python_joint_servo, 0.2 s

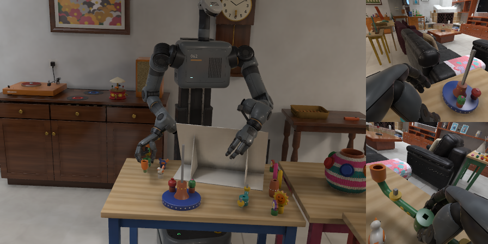R joints -37 13 -20 116 -42 -68 120, 340 -329 61, 38 3 -92, 8 -100 0, 31, tips 16 24 123, 26 74 125, 6 71 124, -13 41 57. L joints 32 18 -29 86 49 -59 26, 633 -10 206, -19 -53 -82, -95 33 1, 55, tips 17 -11 124, 27 -82 125, 6 -83 124, -13 -40 67. Torso joints 736. Base. Camera 2054 -511 754, -94 19 -28, 19 98 3
right.servo_j([-0.648, 0.231, -0.354, 2.020, -0.731, -1.193, 2.095])
right.gripper.move(0.031)
right.move_thumb(0.016, 0.024, 0.123)
right.move_index(0.026, 0.074, 0.125)
right.move_middle(0.006, 0.071, 0.124)
right.move_ring(-0.013, 0.041, 0.057)
left.servo_j([0.558, 0.320, -0.501, 1.506, 0.863, -1.021, 0.460])
left.gripper.move(0.055)
left.move_thumb(0.017, -0.011, 0.124)
left.move_index(0.027, -0.082, 0.125)
left.move_middle(0.006, -0.083, 0.124)
left.move_ring(-0.013, -0.040, 0.067)
torso.move(0.736)
base.move(0.000, 0.000, 0.000)

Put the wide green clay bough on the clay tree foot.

right.servo_j([-0.635, 0.329, -0.356, 2.183, -0.613, -1.216, 1.905])
right.gripper.move(0.016)
right.move_thumb(0.021, 0.055, 0.113)
right.move_index(0.024, 0.055, 0.120)
right.move_middle(0.006, 0.058, 0.119)
right.move_ring(-0.013, 0.043, 0.056)
left.servo_j([0.559, 0.319, -0.502, 1.503, 0.864, -1.020, 0.459])
left.gripper.move(0.054)
